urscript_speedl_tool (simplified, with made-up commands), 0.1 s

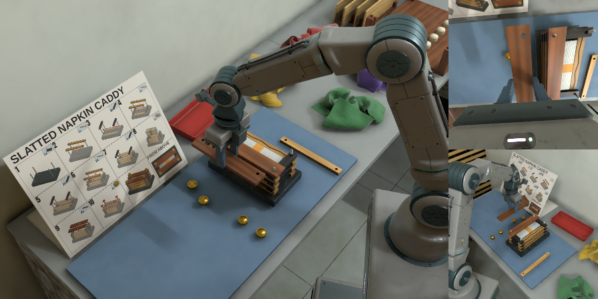R 6 910 828, -1 100 0, 64 0 77, 39. Base. Camera 1091, 0 73 68, 100 0 0

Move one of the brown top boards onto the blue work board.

speedl(in_tool([-0.004, -0.206, 0.092, -0.02, -0.01, 0.05]), a=5)
rq_move(188)
set_base([0.000, 0.000, 0.00])
